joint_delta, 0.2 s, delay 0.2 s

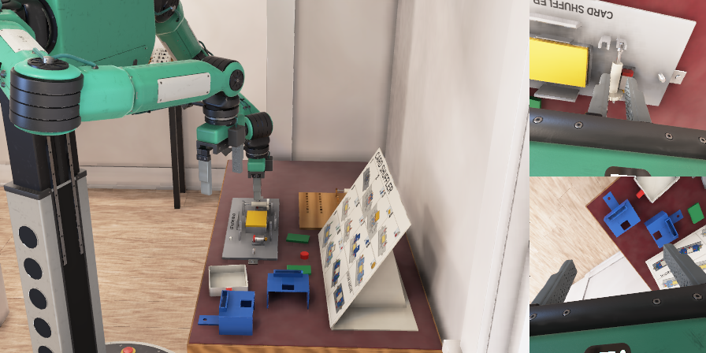R joints 87 36 -97 116 -96 83 -99, 489 -108 352, 0 0 -100, 0 100 0, 110. L joints -23 49 -15 116 36 -76 56, 305 384 66, 1 1 -100, -43 90 0, 19. Torso joints 869. Base. Camera 1129 -1153 902, -42 81 -41, 89 46 0

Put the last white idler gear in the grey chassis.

L573548540428608485416513 B500500500
